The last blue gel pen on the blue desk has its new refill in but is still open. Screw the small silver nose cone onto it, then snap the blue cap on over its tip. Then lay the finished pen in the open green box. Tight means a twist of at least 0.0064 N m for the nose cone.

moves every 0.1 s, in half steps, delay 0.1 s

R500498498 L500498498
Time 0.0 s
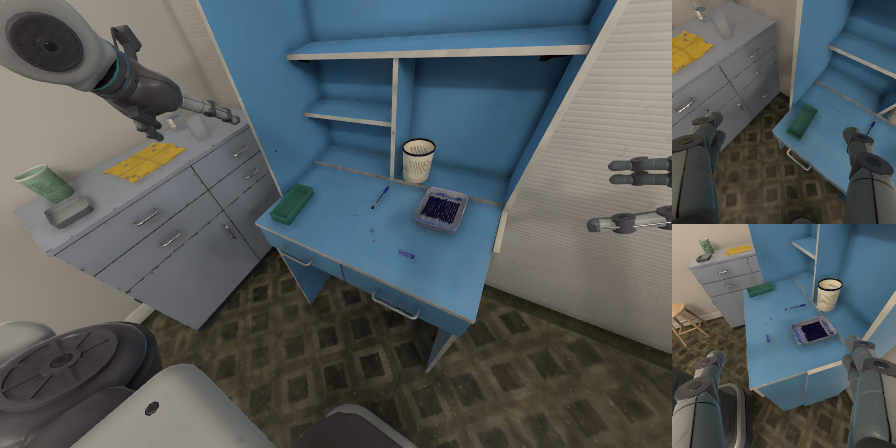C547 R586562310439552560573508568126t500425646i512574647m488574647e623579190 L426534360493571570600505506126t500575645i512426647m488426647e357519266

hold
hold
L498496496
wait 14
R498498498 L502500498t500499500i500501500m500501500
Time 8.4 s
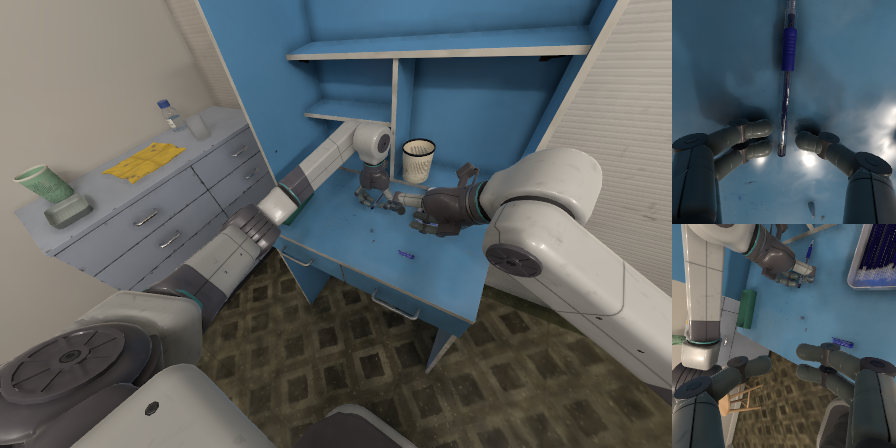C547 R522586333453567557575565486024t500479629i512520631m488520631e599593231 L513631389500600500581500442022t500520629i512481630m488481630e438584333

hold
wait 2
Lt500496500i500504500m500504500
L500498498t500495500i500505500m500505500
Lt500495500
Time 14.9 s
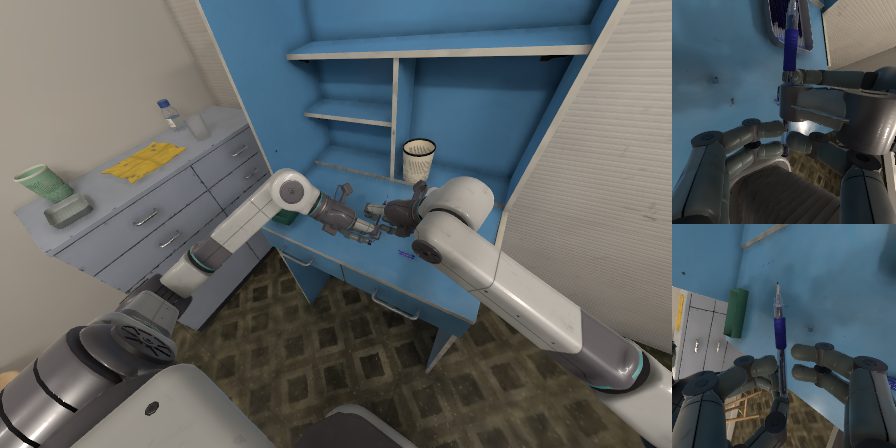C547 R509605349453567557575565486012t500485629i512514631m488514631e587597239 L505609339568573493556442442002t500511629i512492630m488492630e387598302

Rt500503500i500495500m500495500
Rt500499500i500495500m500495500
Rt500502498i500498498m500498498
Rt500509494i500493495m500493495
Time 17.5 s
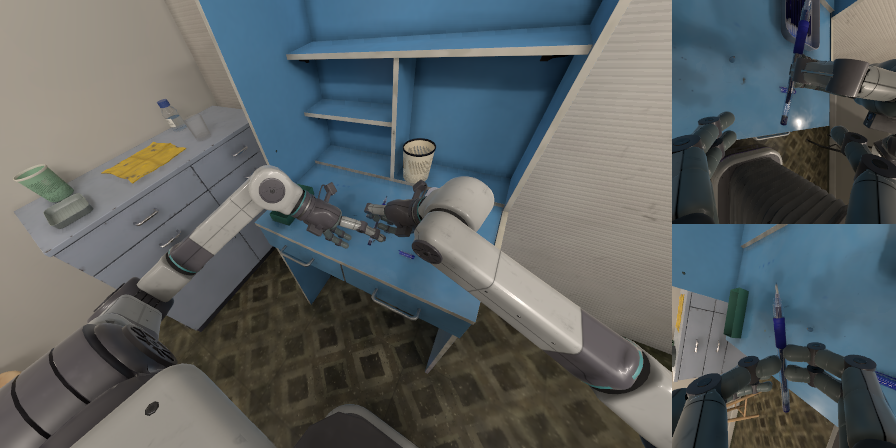C547 R509605349453567557575564487002t500489628i512508630m488508630e587597239 L495602335566575495567438459101t500559646i512442647m488442647e378592297

R530494503521492481500m500487491 L486478499474458511500t500495499i500511500m500511500e499486514
R538492504527488475500 L492482500476458511500t500494499i500511500m500511500e503484520
R544494504531488471500 L496482502476458511500t500493500i500511500m500512500e505478524
R544492504533488469500 L498484502476458511500t500492500i500511500m500512500e507474528
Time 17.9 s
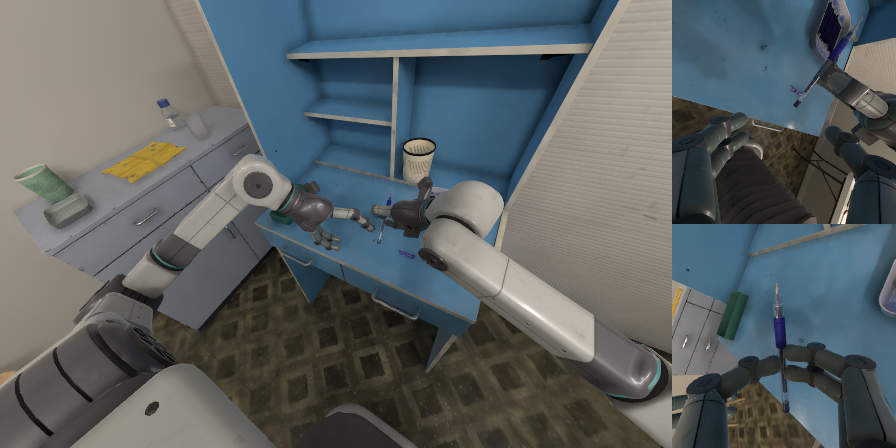C547 R515604350458564564583555499002t500489628i512508630m488508630e591596237 L491599335561579500579439490083t500553646i512453647m488454647e377589299

R544492504533488469500 L498486504476458511500t500491500i500512500m500512500e509474532
R544494504533488469500 L500486504476458511500t500491500i500512500m500512500e511478534
R544494506533488471500 L502486506476458511500t500491500i500512500m500512500
R544494504533486471500 L502486506476458511500t500490500i500513500m500513500
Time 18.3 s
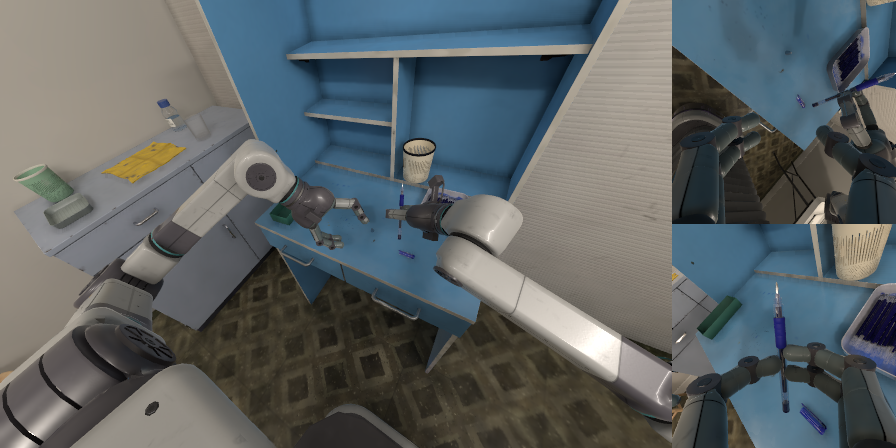C547 R525603352466556575593532519002t500489628i512508630m488508630e597595231 L491596336554584504581447526059t500543646i512467647m488468647e378584306

R546494504533486471500e525494471 L502486506476458511500t500488500i500513500m500513500
R544494504533488471500e523494473 L502488504478458509500t500488500i500506500m500506500
R544494506533488469500 L502488506478458509500t500488500i500506500m500505500
R546496506533488471500 L504490508478456511500t500487500
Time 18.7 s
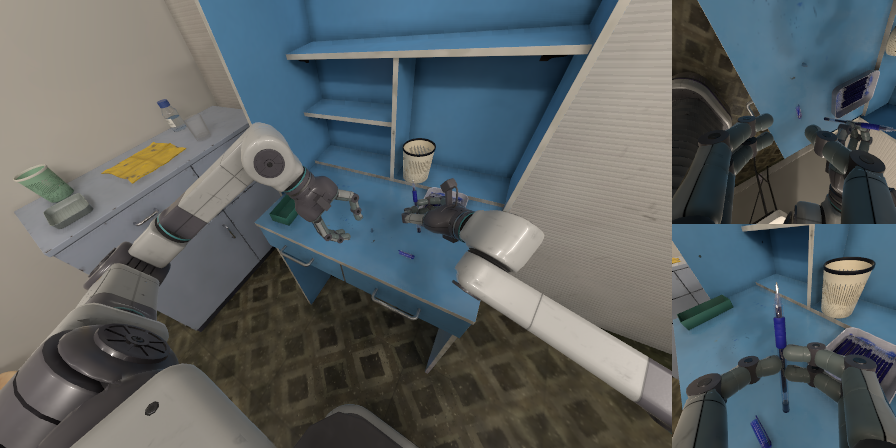C547 R535602354469543585594504533002t500489628i512508630m488508630e603594225 L491594338546589504570461559032t500530646i512481647m488482647e382580312

R546496506533488471500 L506492510478456511500t500496499i500505499m500505499
R546496504533488471500 L508494510478458509500t500488495i500511496m500511496
R544494504531488471500 L509496512480458509500t500498500i500501500m500501500
R544494506533488471500 L509496514482456511500t500492498i500504498m500504498
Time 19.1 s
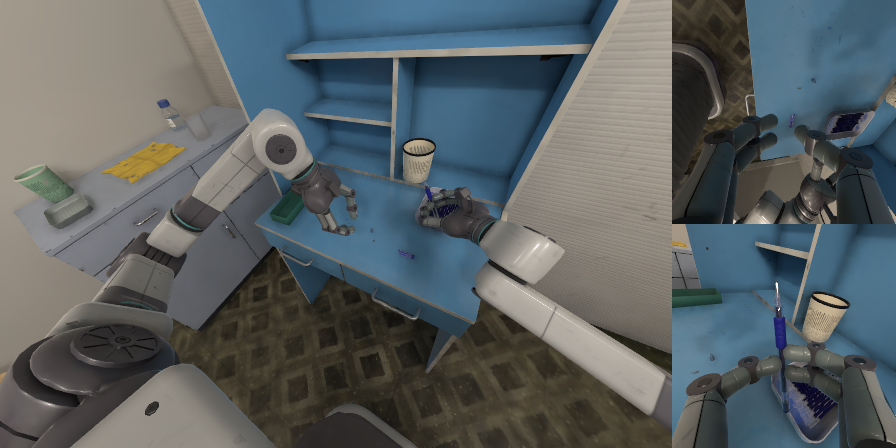C547 R545601356469528591588473539002t500489628i512508630m488508630e606596218 L492593341538593503549478585014t500518644i512487646m488487646e389581318

R544494506531488473500 L511498516482454511500t500503502i500495501m500495501e533494525
R538494504527490475500 L513502517482454509500t500501501i500496501m500496501e529488523
R530494503521492481500 L515506519484454509500e525484523
R522498501515494485500 L517510521486454509500e533490523
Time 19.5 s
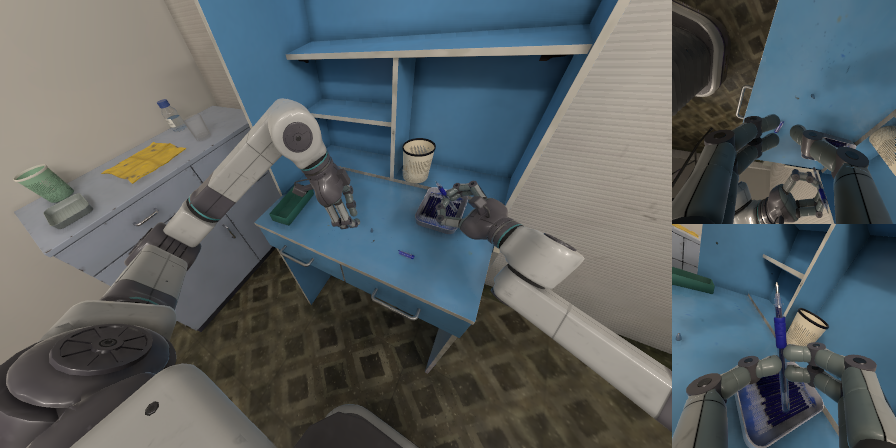C547 R554600358466515593577447537002t500489628i512508630m488508630e606598214 L494593345530595501518493598012t500516645i512487646m488487646e396580322

R514496501510496492500 L519510523488454511500e535494520
L521514525490454510500e537492520
L523518529490454510500e541496518
L525522529490454510500e541494520
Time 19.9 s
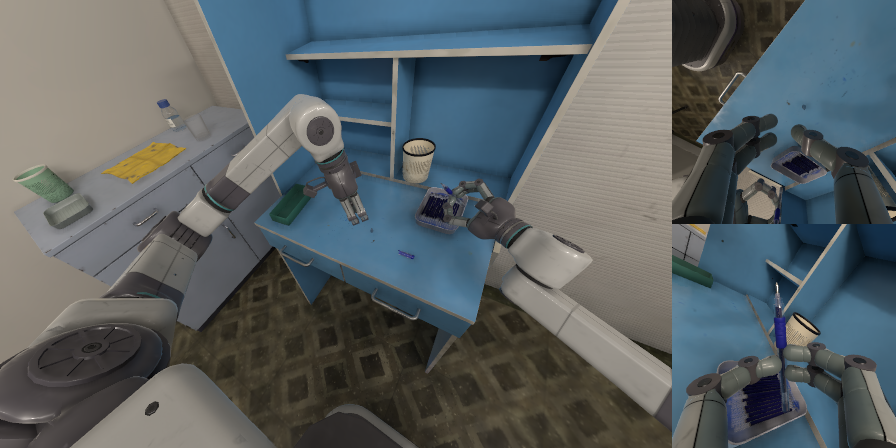C547 R557600359463510592571439535002t500489628i512508630m488508630e606598213 L498597351522597501482503598014t500516645i512485646m488485646e402578327

L525522529492452510500e541492518
L523524529494452510500e543502514
L523526527494452510500e541502512
L521532523494452510500e537496514
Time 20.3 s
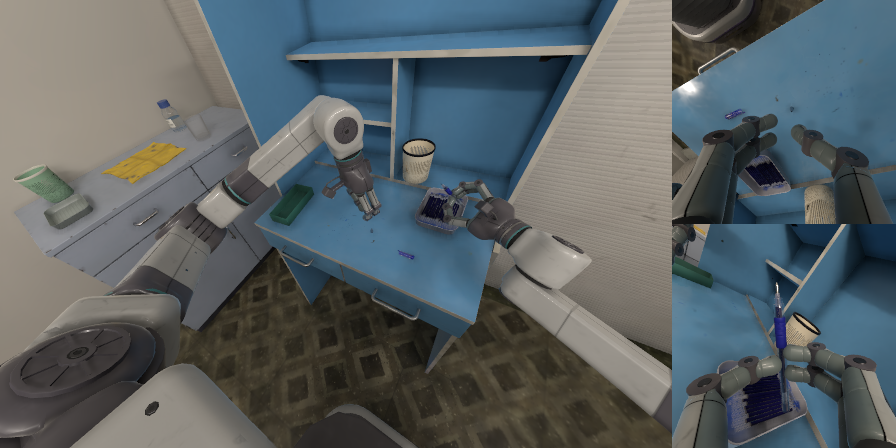C547 R557600359463510593571439535002t500489628i512508630m488508630e606599213 L503603358514599501448507585014t500516645i512485646m488485646e410577331

L515534517494454510500e530500509
L511540512496454510500
L506544504498456508500
R500498496 L502544500500460508500
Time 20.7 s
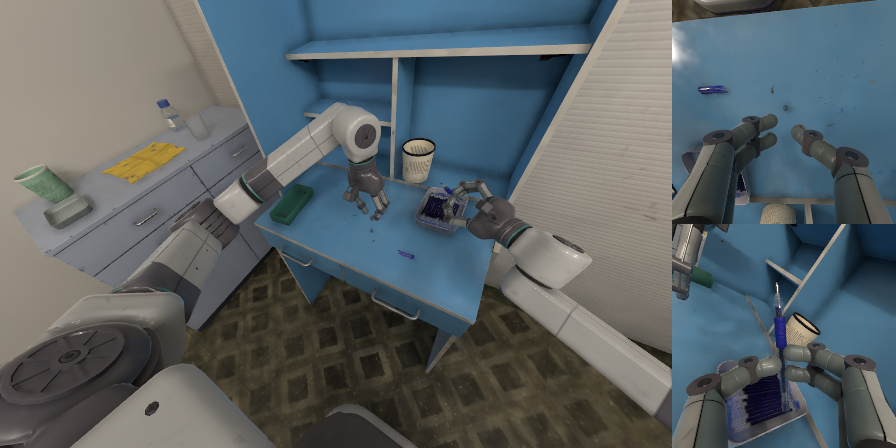C548 R558606359461510592571439537002t500489628i512508630m488508630e611605214 L508617361506600500419505559014t500516645i512485646m488485646e419583329

L502534498500468506500
L502524498500478504500
L500516498500486504500
hold
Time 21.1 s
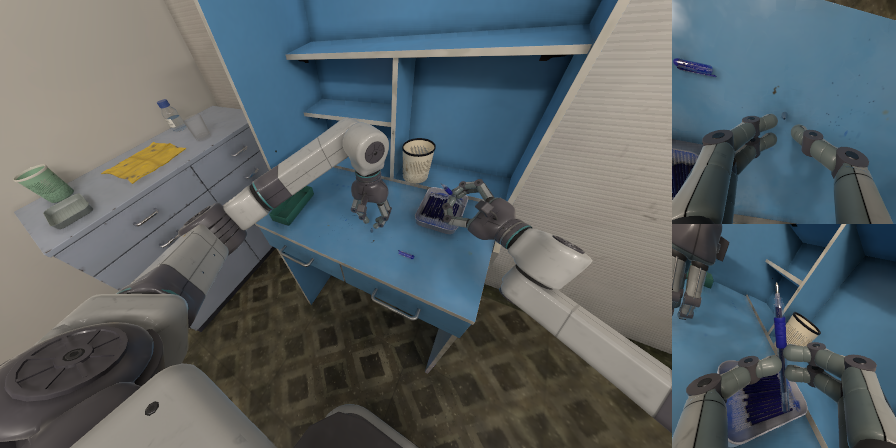C547 R557600359463510592571439535002t500489628i512508630m488508630e606599213 L507620363501600500408501539014t500516645i512485646m488485646e419580332

hold
hold
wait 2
L500502498
L500508498
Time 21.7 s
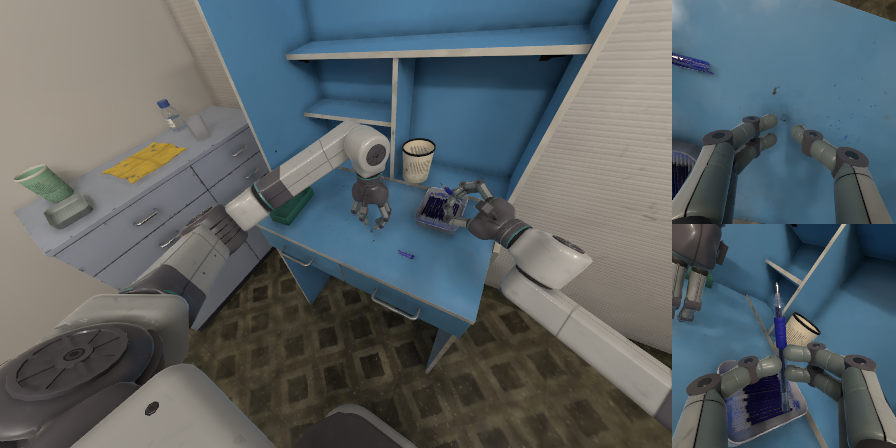C547 R557600359463510592571439535002t500489628i512508630m488508630e606599213 L507621363500600500407500537014t500516645i512485646m488485646e419580332

L500512498
L500512498
L500512498
L500510498
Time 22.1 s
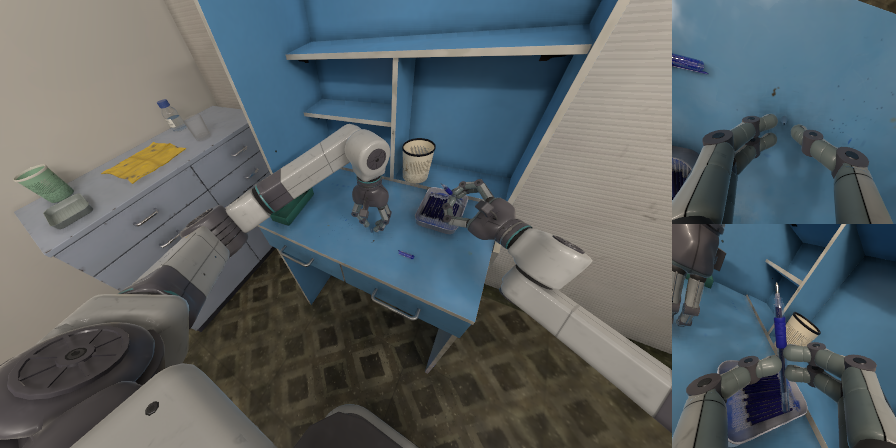C547 R557600359463510592571439535002t500489628i512508630m488508630e606599213 L507624363500600500407500537014t500516645i512485646m488485646e419581331

L500506498
L500504498
hold
L500498496
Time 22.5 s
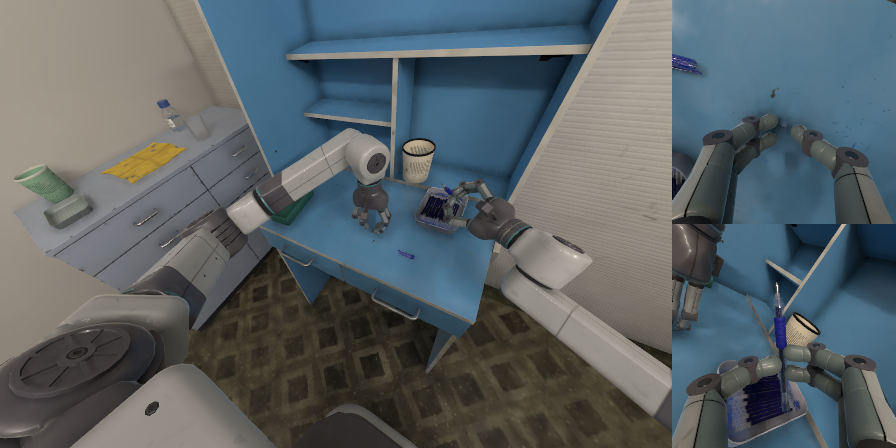C547 R557600359463510592571439535002t500489628i512508630m488508630e606599213 L507626363500600500407500537014t500516645i512485646m488485646e419582331

hold
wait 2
Lt500496500i500504500m500504500
Rt500515491m500486491
Lt500496500i500505500m500504500
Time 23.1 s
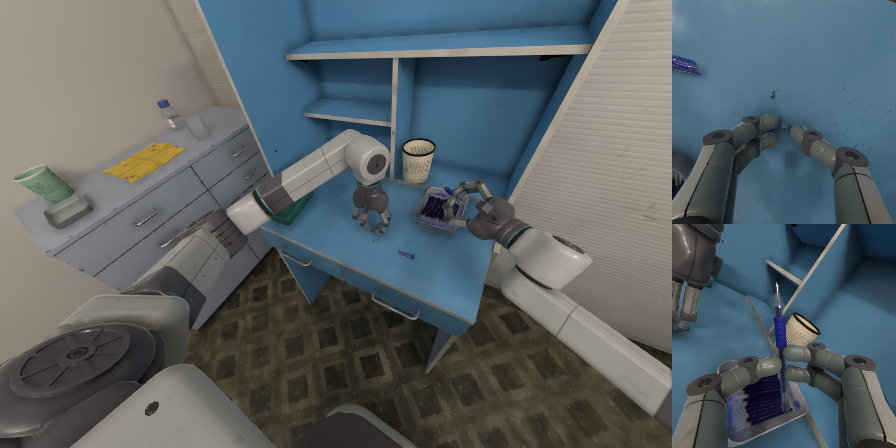C547 R557600359463510592571439535002t500489628i512508630m488508630e606599213 L507626363500600500407500537013t500515645i512486646m488486646e419582331

Lt500496500i500505500m500504500
Lt500496500i500505500m500504500
Lt500496500i500505500m500505500
Lt500496500i500505500m500505500
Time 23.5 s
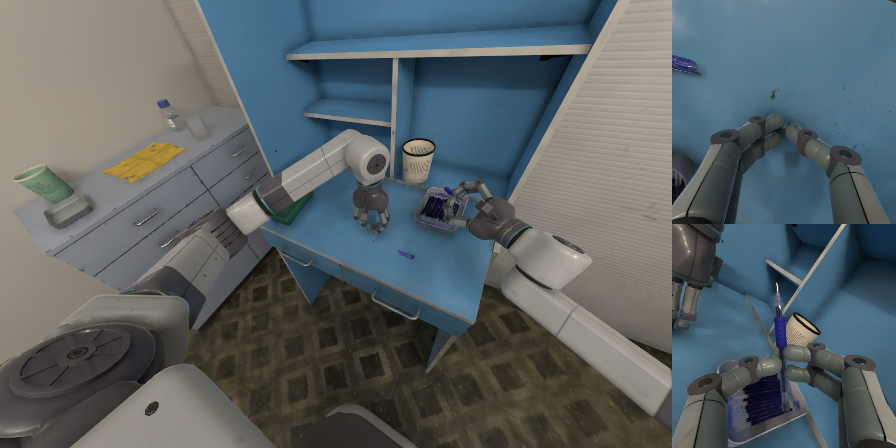C547 R557600359463510592571439535002t500489629i512508630m488508630e606599213 L507626363500600500407500537002t500510645i512491647m488491646e419582331

Lt500499500i500501500m500500499
Lt500498499i500502498m500500499
hold
Lt500496499i500505499m500502500
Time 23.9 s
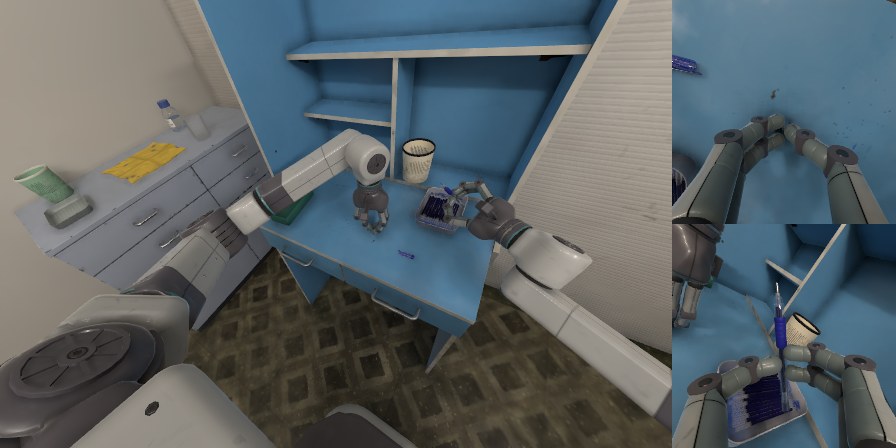C547 R557600359463510592571439535002t500489629i512508630m488508630e606599213 L507626363500600500407500537000t500509646i512492647m488494646e419582331

Lt500497499
hold
hold
L500492498
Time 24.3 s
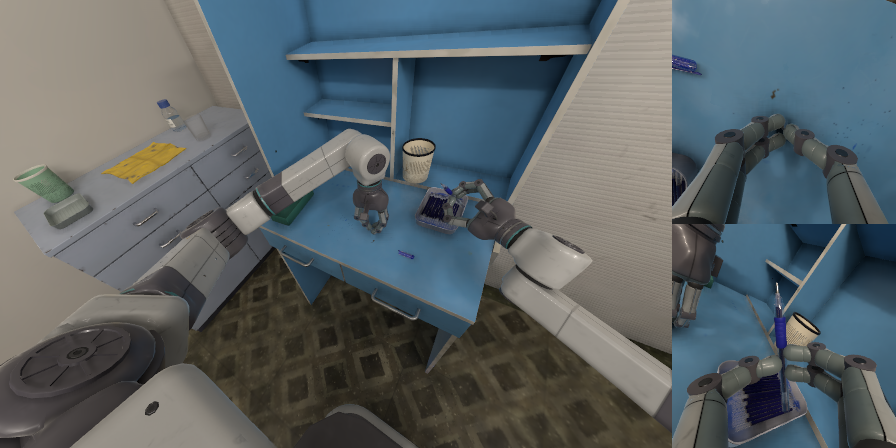C547 R557600359463510592571439535002t500489629i512508630m488508630e606599213 L507626363500600500407500537000t500508645i512493647m488495646e419582331

L500482498
R500496498 L500460498502500496500
L498438498502500492500
L498414498503500488500
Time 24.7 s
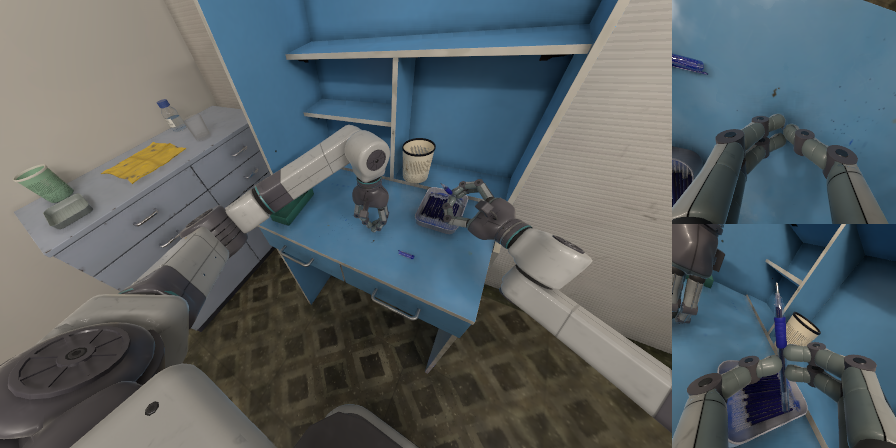C547 R557600359463510592571439535002t500489629i512508630m488508630e606599213 L507620363502600501407502537000t500508645i512493648m488495646e418580332

L500396498503500486500
R500498498 L502390496503500486500e493454514
R500498500 L506392494503500484500e493452514
L520396489505500478500
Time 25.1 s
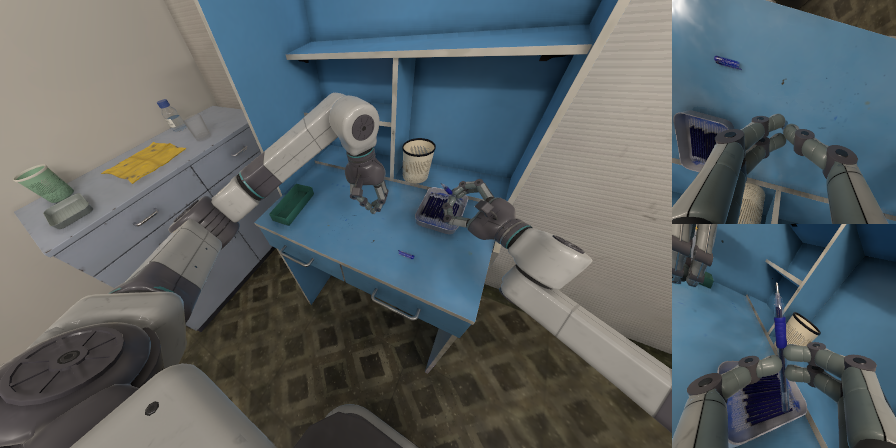C547 R557600359463510592571439535002t500489629i512508630m488508630e606599213 L507602363511599503408509537000t500508645i512493648m488495646e416574334

L535406486507500474500
R500496498 L553424482507500470500
L569442477508500466500
L577458473508500464500
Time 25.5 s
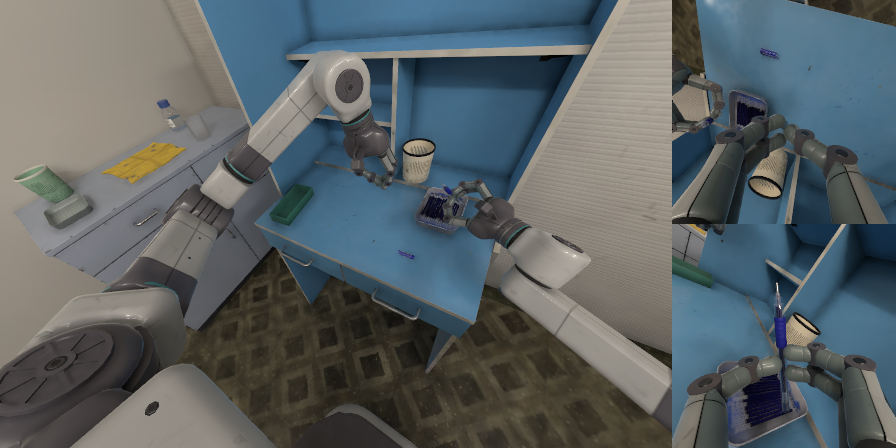C547 R557600359463510592571439535002t500489629i512508630m488508630e606599214 L517580360533594509412528538000t500508645i512493648m488495646e418570335

R500496500 L581468472508500464500
L577482477508500466500e532536495
L567494483507500472500e532538493
R498498498 L552510492503500484500
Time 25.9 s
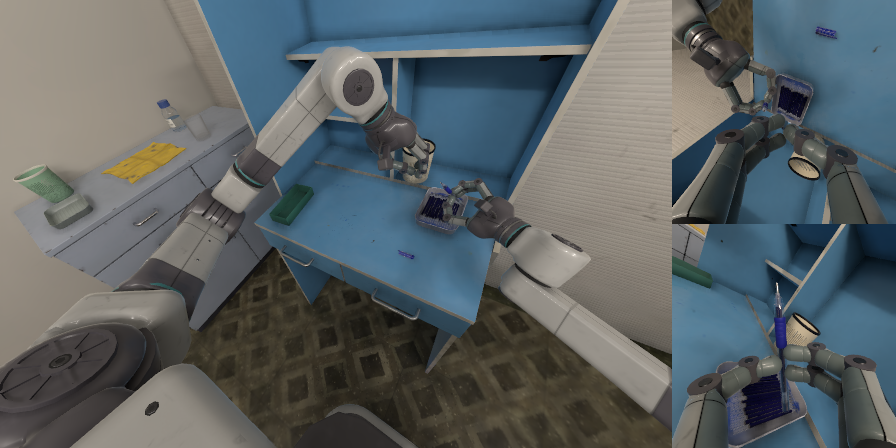C547 R557600360463510593571439535002t500489629i512508630m488508630e606599214 L533575356554583514420545540000t500508645i512493648m488495646e422574335

L538522498502500492500
L524524501
L516518499
L508506500
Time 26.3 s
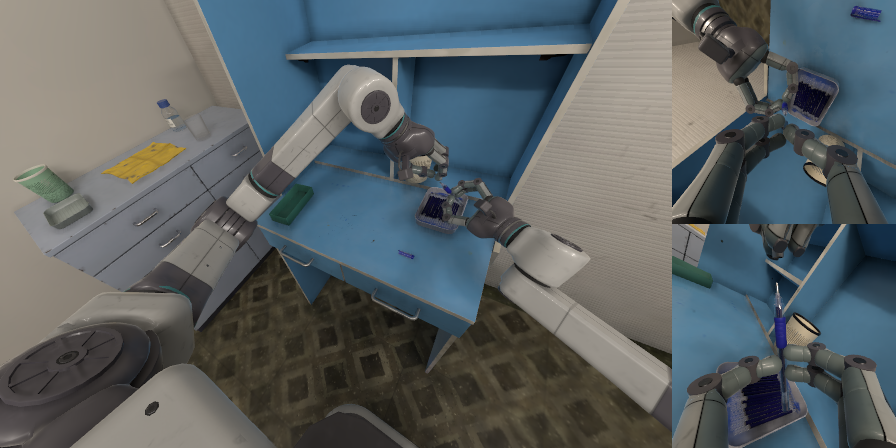C547 R556600360463510592571439535002t500489629i512508630m488508630e605599214 L542579356560579515424550541000t500508645i512493648m488495646e426579334

Li500505497
hold
hold
hold
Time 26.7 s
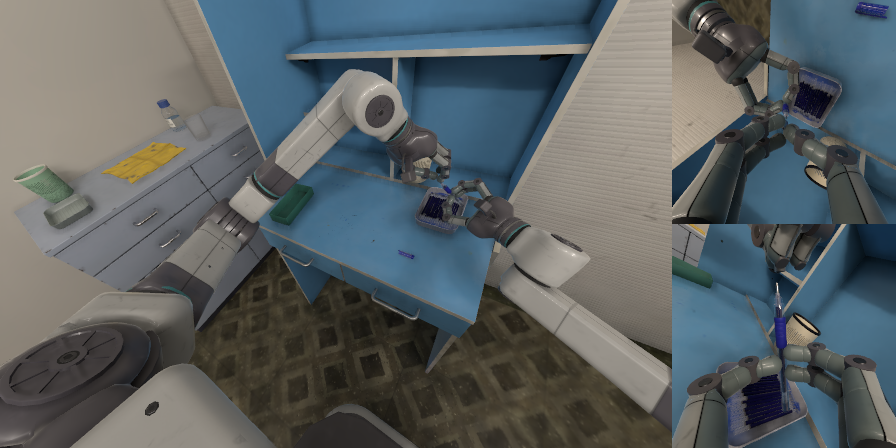C547 R556600360463510592571439535002t500489629i512508630m488508630e605599214 L543580356560579515424550541000t500508645i512494647m488495646e426579334

L498498498500500498500
L498500498498502496500
L498502498496504492500
L498502500496506490500
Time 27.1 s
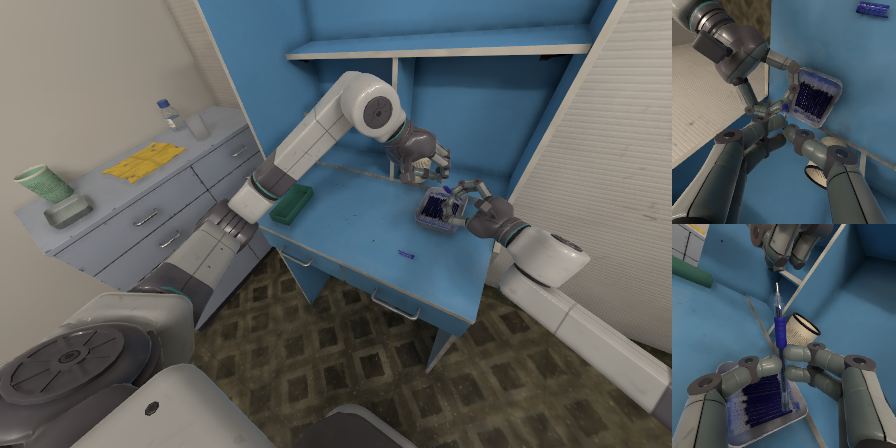C547 R556600360463510592571439535002t500489629i512508630m488508630e605599214 L543580356561578514425552541000t500508645i512494647m488495646e426580333

L498504500498506492500
L500506500498504492500
L504506500498502494500
L506506500498502498500
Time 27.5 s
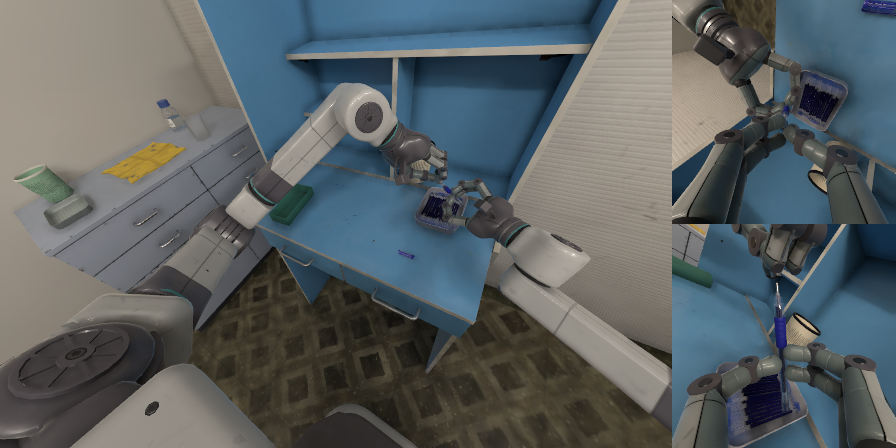C547 R557600360463510592571439535002t500489629i512508630m488508630e605599214 L543582356567574510430557542000t500508645i512494647m488495646e423582332

L508506498
L508506498
L506504498
L504502500
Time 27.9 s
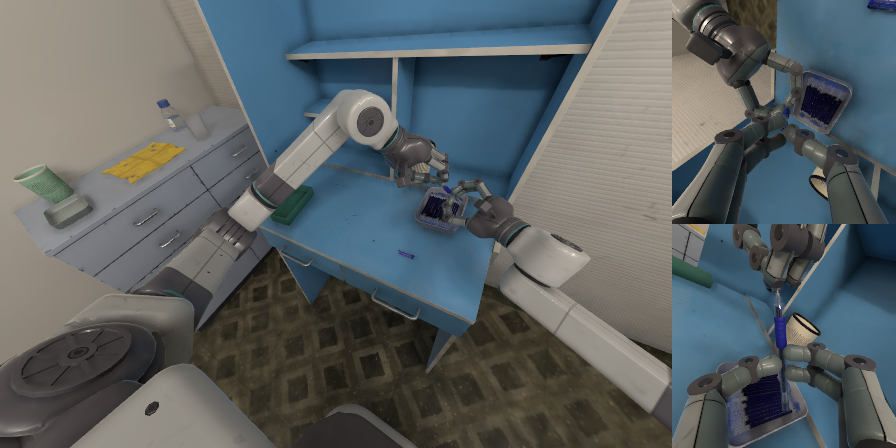C547 R557600360463510592571439535002t500489629i512508630m488508630e605599214 L544584357567574508431558542000t500508645i512494647m488495646e424584331

L504502500
L504502500504504500500
L504500498518520505500
L504498496536542510500
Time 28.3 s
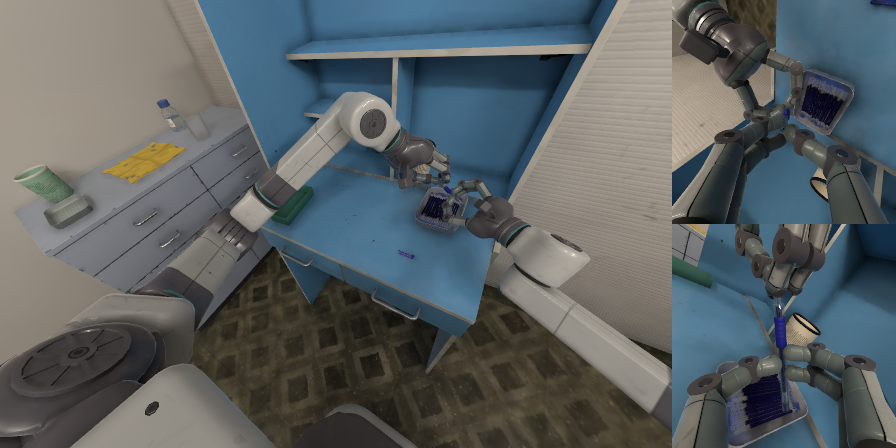C547 R557600360463510593571439535002t500489629i512508630m488508630e605599214 L545585357567573508431558544000t500508645i512493647m488495646e424584331

L506494496553562514500
L504494494563574517500
Ri500486490m500486490 L504494492569580519500
L504496492571582517500
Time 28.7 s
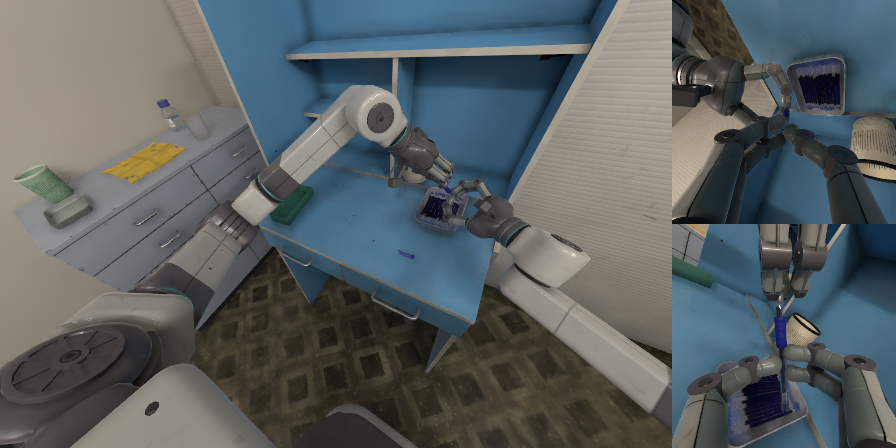C547 R557600360463510593571439535002t500489629i512508630m488508630e605599214 L546585357563578508456527585000t500508645i512493647m488495646e426580334

L502496492571582515500
L500496492571582515500
L500498492571584515500
L500500490569582513500
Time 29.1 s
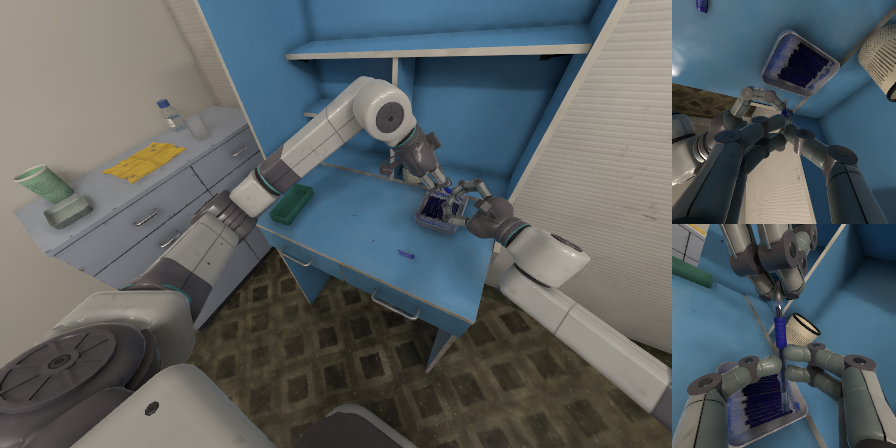C547 R556600360463510592571439535002t500489629i512508630m488508630e605599214 L546585355558580513516473595000t500508645i512493647m488495646e427574336

L498500492569584513500
L496500494567584513500
L496500494569588513500
L496500496567588513500
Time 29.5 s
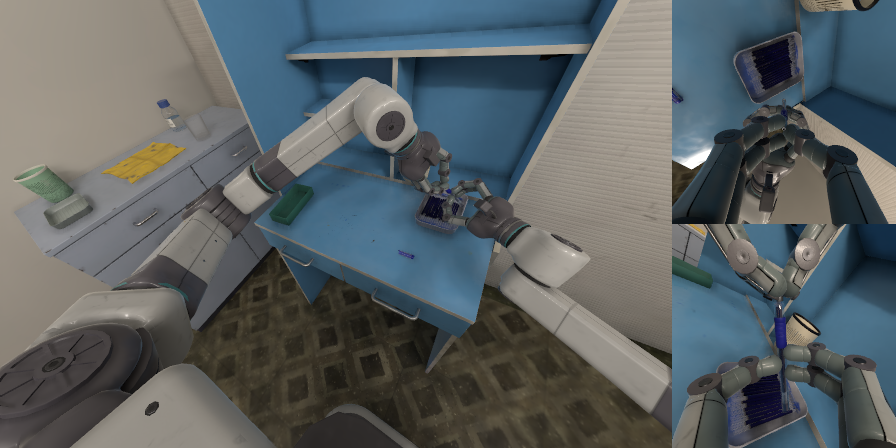C547 R557600360463510592571439535002t500489629i512508630m488508630e605599214 L546585354559579517567440544000t500508645i512493647m488495646e424571336

L496502496565586513500
L496502498567586515500
L496500498567584517500
L496500498567586517500
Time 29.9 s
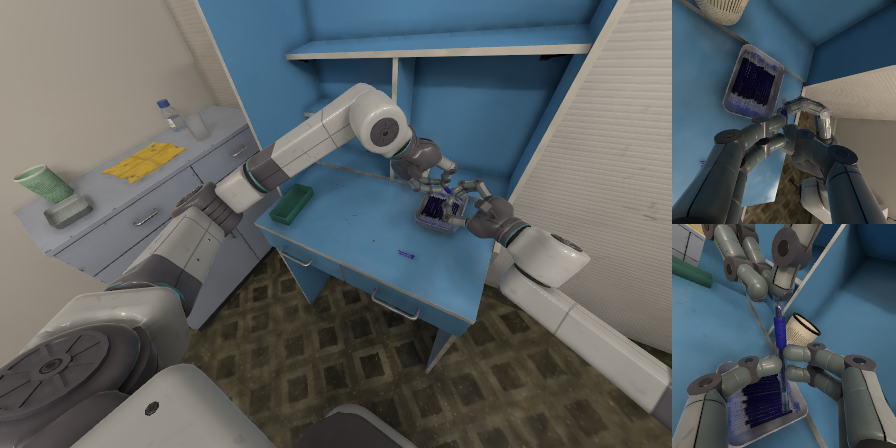C547 R557600360463510592571439535002t500489629i512508630m488508630e605599214 L545586354561578516577448463000t500508645i512493647m488495646e420569336

L496500500569586517500
L496498502569586517500
L498498502567584517500
L498498504565584517500
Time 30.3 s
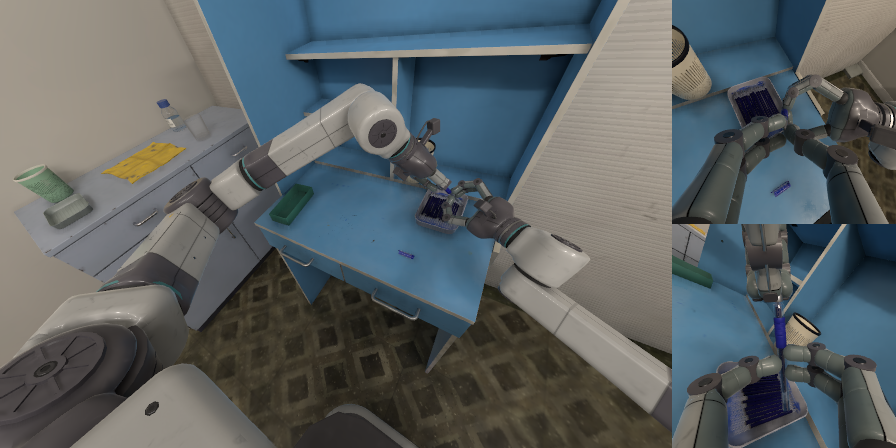C547 R556600360463510592571439535002t500489629i512508630m488508630e605599214 L544587355561578517536492407000t500508645i512493647m488495646e419566336

L498498504567586519500i500504499
L500496502567584517500
L502494502567584517500
L502496502565582517500
